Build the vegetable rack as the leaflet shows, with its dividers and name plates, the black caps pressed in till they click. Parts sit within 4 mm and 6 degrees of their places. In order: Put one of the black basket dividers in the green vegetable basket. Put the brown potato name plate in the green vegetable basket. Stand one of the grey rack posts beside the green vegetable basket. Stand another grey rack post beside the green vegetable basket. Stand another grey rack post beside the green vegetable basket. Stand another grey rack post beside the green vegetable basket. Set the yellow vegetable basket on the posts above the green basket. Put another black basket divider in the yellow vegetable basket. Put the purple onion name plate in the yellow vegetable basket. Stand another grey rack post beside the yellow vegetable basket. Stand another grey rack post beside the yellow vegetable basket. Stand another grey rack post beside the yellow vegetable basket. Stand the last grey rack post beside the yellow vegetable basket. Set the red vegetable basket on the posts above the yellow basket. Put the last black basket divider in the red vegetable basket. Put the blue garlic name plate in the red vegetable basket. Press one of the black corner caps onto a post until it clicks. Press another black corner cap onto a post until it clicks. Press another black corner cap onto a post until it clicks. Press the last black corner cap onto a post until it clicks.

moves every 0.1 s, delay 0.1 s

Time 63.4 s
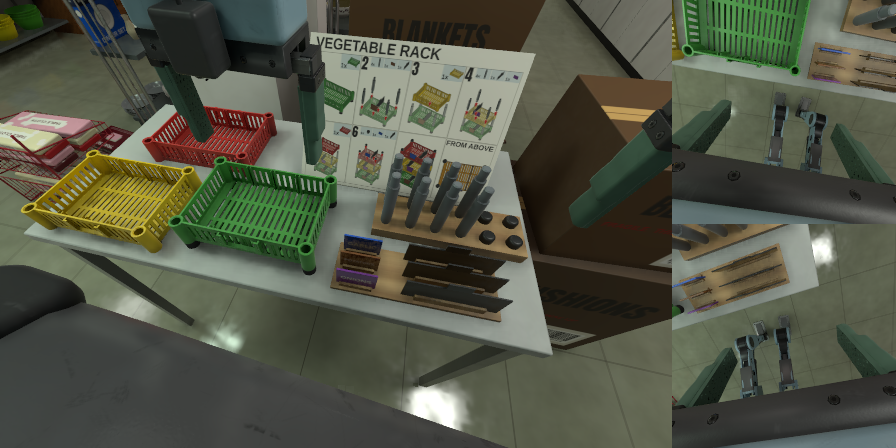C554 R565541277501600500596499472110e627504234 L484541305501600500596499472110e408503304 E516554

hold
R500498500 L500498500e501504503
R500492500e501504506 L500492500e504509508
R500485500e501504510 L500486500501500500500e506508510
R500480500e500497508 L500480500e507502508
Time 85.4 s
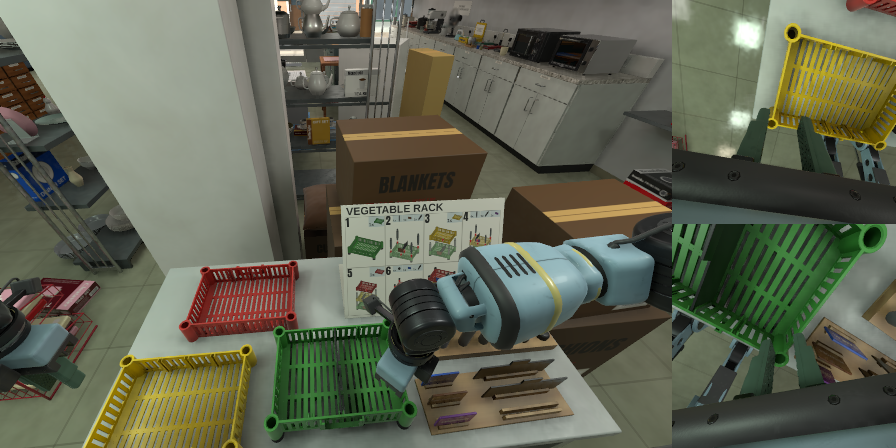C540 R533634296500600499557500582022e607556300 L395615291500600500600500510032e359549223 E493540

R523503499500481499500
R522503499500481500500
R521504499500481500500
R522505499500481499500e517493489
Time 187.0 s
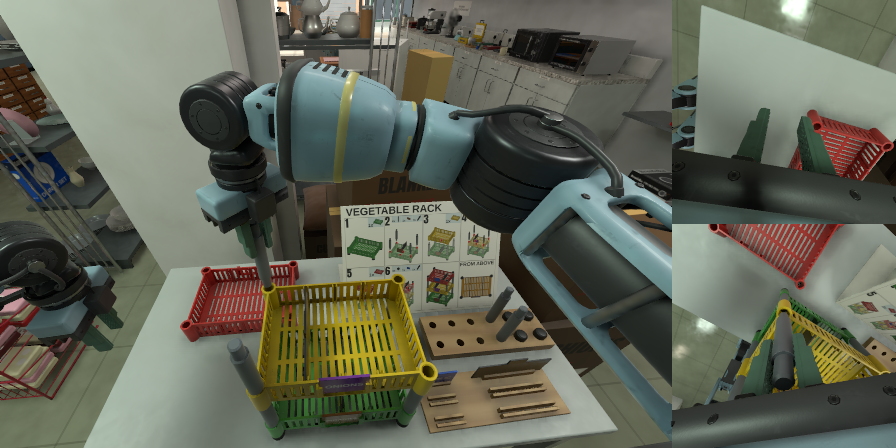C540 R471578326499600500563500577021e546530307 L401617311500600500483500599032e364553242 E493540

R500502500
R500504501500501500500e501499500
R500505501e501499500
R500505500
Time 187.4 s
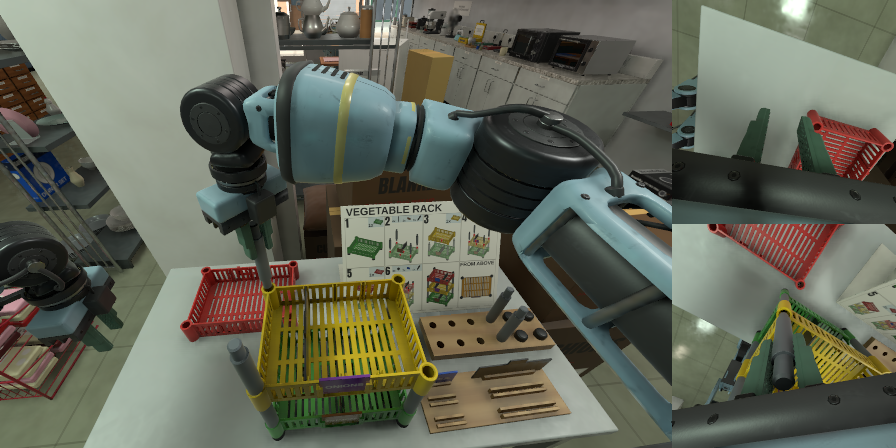C540 R471579326499600500564500577021e546530307 L401617310500600500483500599032e364552242 E493540

R500505500
R500506500
R500505500
R500505500
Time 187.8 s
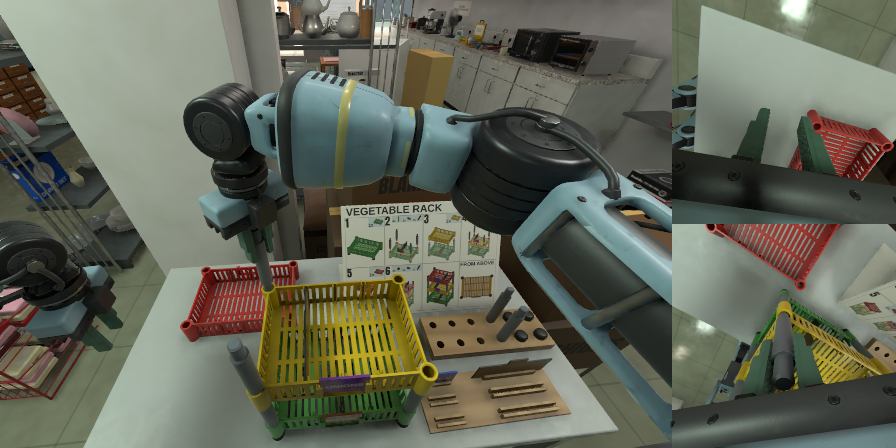C540 R471581326499600500564500577021e546530307 L401616311500600500483500599032e364552242 E493540

R500505500
R500505500
R500505500
R500506500
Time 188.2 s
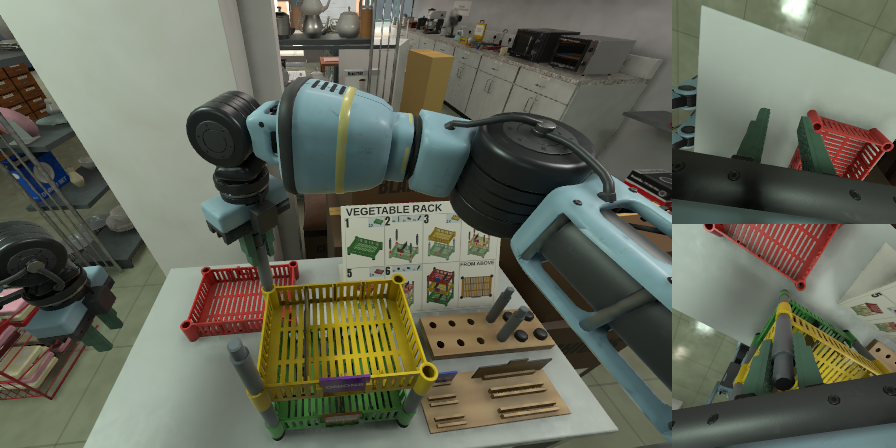C540 R471583326499600500564500577021e547532308 L401616311500600500483500599032e364552242 E493540

R500506500
R500506500
R500505500
R500505500
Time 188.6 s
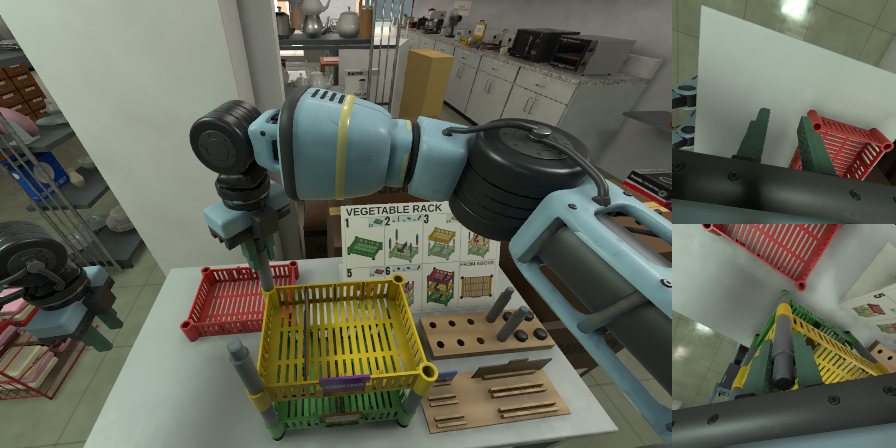C540 R471586326499600500564500577021e547533308 L401616311500600500483500599032e364552242 E493540

hold
hold
hold
R500500500500500500519 L509498507
R500499500 L518496515500501501500
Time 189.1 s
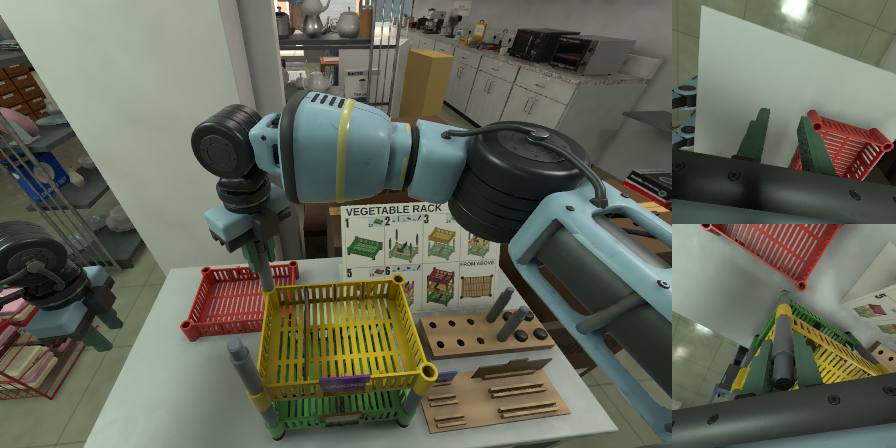C540 R471587326499600500564500577021e547534308 L401616311500600500483500599032e364552242 E493540

R501490501 L529494525500502501500
R501478501 L537492531501503500500
R500463500 L541490534501503500500
R501456498e498475494 L541491534500503500500
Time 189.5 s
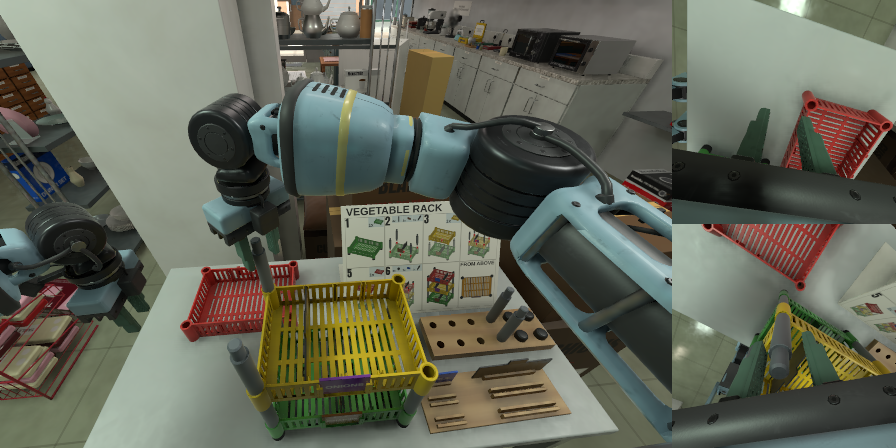C540 R471582326499600501564500577040e547532308 L412614320500600500486500599032e371553254 E493540

R506460499 L541494534500503500500
R514472500 L539498532500503500500
R526491501 L530505524
R537506501 L518509515501501500500
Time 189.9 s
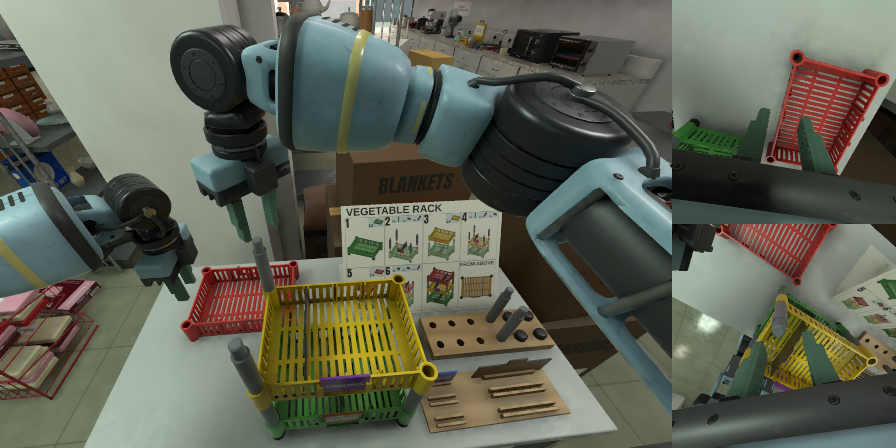C540 R474566326500600501564500577040e548523306 L430612335500600500490500600032e385554272 E493540

R545516501e548507507 L508508507
R548518501
R550520501
R550521501
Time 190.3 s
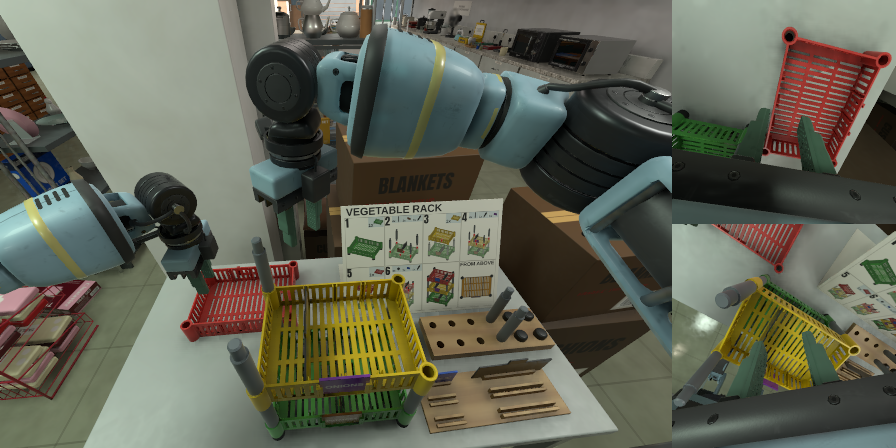C540 R492571327499600501564500577040e567526309 L435614339500600500491500600032e389555276 E493540

R550521501
R549520501e546511492
R549520501e547510488
R549520501500499500500e544512486
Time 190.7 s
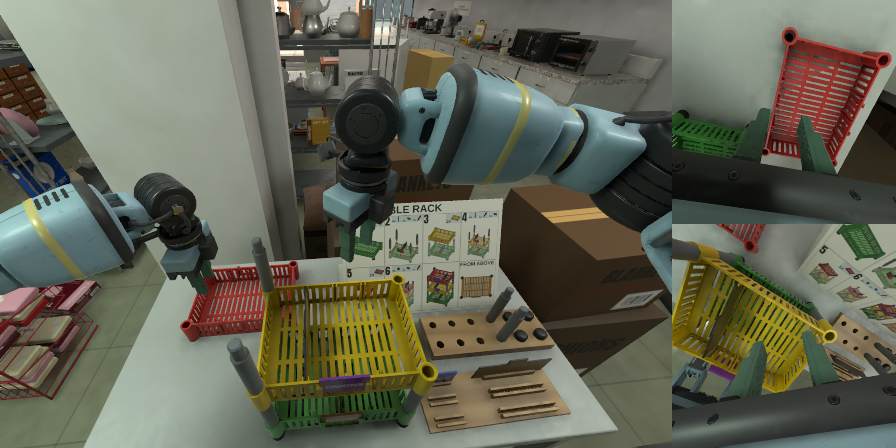C540 R514580327499600500564500577040e589532307 L435614338500600501491499600032e389555275 E493540

R549520501e543512483
R550521501e540512481
R550520502e540512478
R549521501e537512476
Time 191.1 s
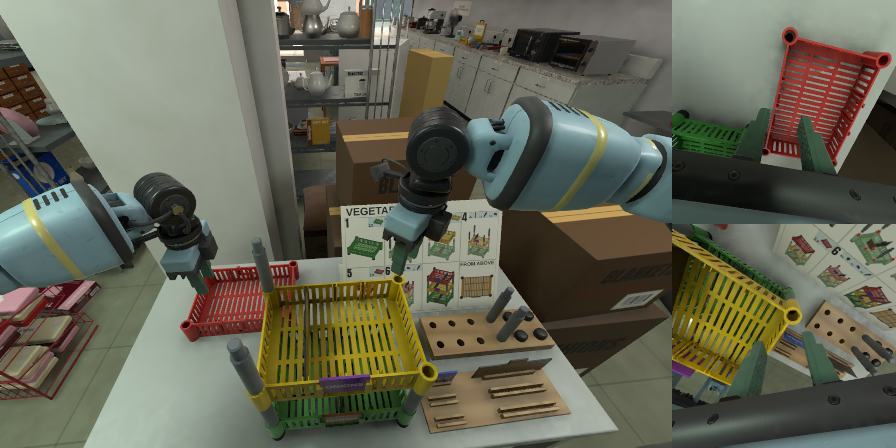C540 R538590327499600500563501577040e612538297 L435614338500600501491499600032e389555275 E493540

R550521501e535511474
R550519501
R550521500
R549520501
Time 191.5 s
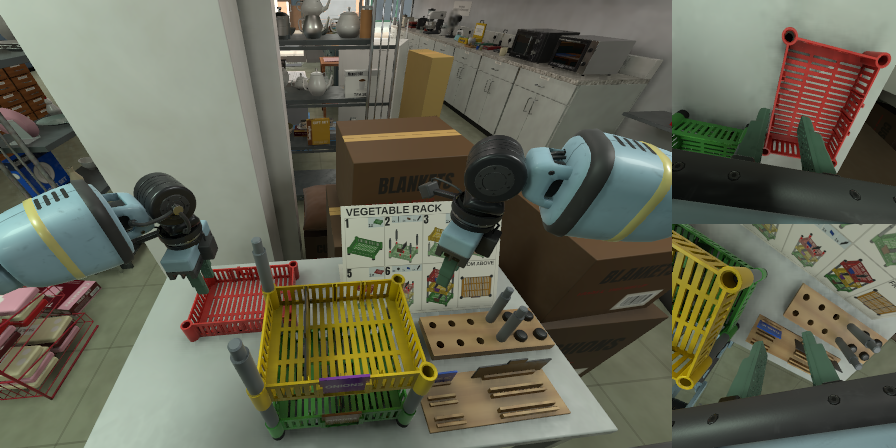C540 R559599328499600500563501577040e627543285 L435614338500600500491500600032e389555275 E493540

R549520501
R550520501500500499500
R550520501
R549521501
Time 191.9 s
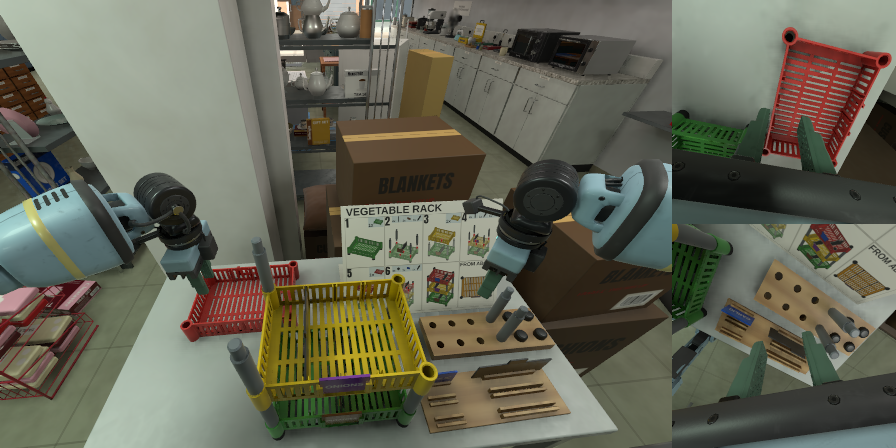C540 R580608328499600500563501578040e637547273 L435614338500600501491499600032e389555275 E493540

R547523501e514502476
R542524501e510501482
R530523501 Le500497501
R517519500
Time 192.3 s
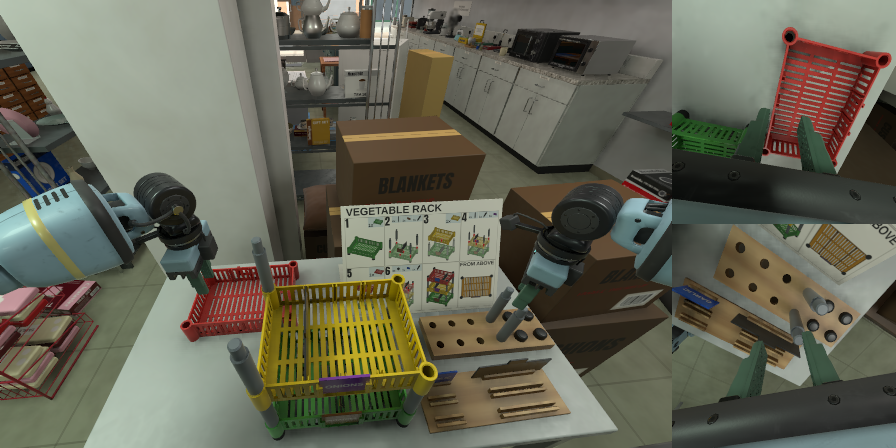C540 R599617328499600500563501578040e641548265 L435614338500600500491500600032e389555275 E493540

R507511501
hold
hold
hold
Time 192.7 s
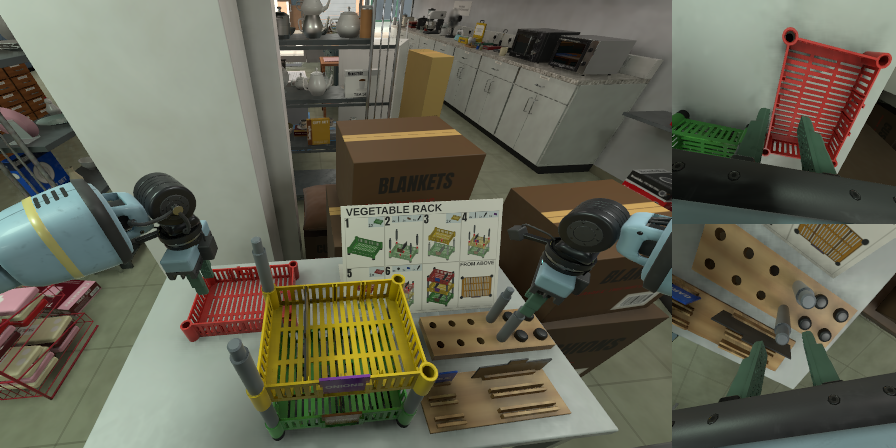C540 R602622329499600500563501578040e641548264 L435614338500600500491500600032e389555275 E493540

hold
R500506499
R499513499
R500520499500499499500
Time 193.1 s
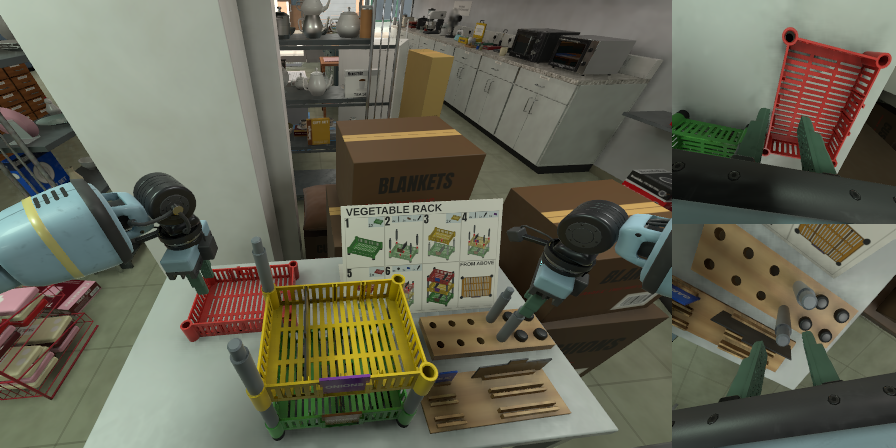C540 R602623328499600500563501578040e641549264 L435614338500600500491499600032e389555275 E493540

R500524500
R500527500500500500500
R500526500
R500520500
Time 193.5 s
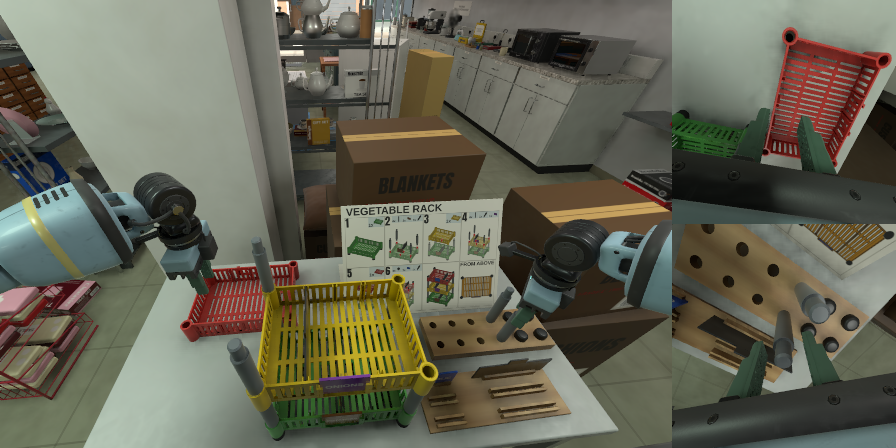C540 R602634328500600500563500578040e640551266 L435614338500600500491500600032e389555275 E493540

R500514501
R500507500
R500502500
hold
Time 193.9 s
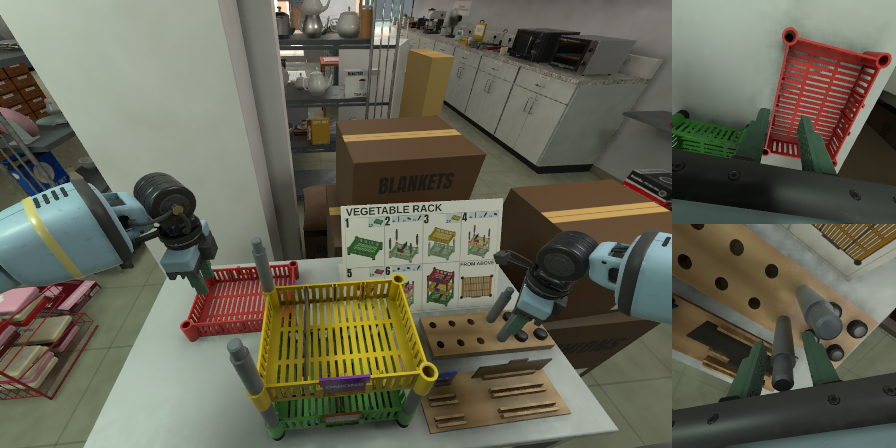C540 R602639328500600500563500578040e639553268 L435614338500600501491499600032e389555275 E493540

hold
R500500500500500500460
hold
hold
hold
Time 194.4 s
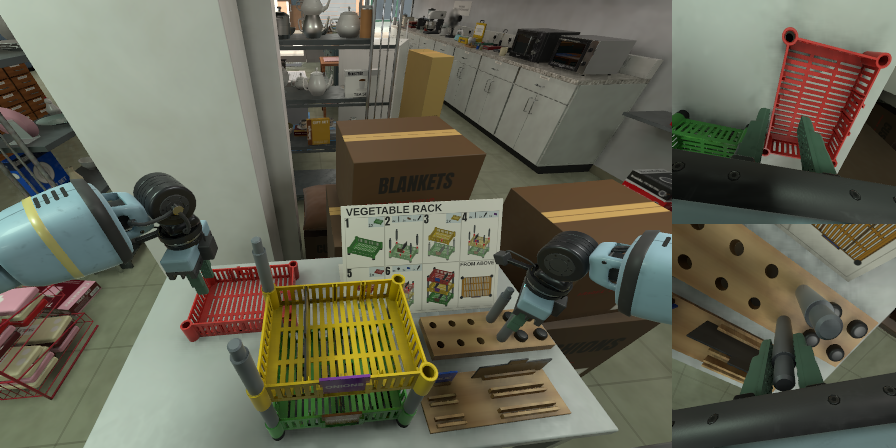C540 R602639328500600500563500578021e639553268 L435614338500600500491499600032e389554275 E493540

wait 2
R500495500
R500485500
R497472498500501500500
R490462494500503500500
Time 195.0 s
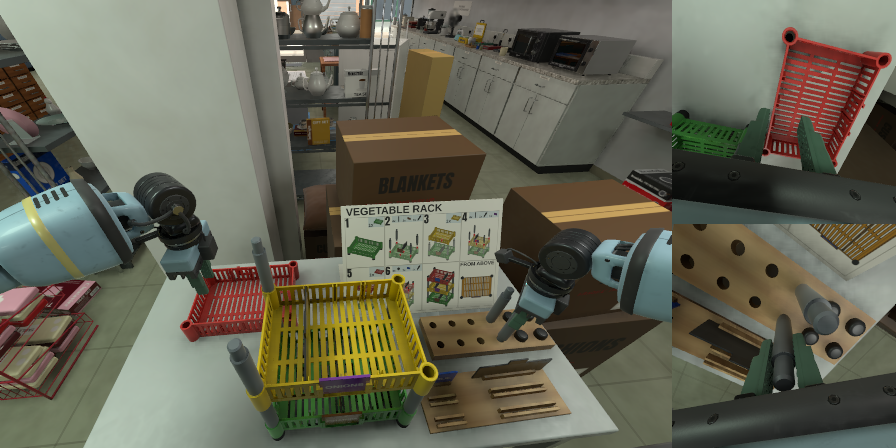C540 R602636328500600500563500578021e640553267 L435614338500600500491500600032e389554275 E493540

R482458489500506500500
R474461484500509500500
R468465481499511500500
R465467480499513500500e498491505
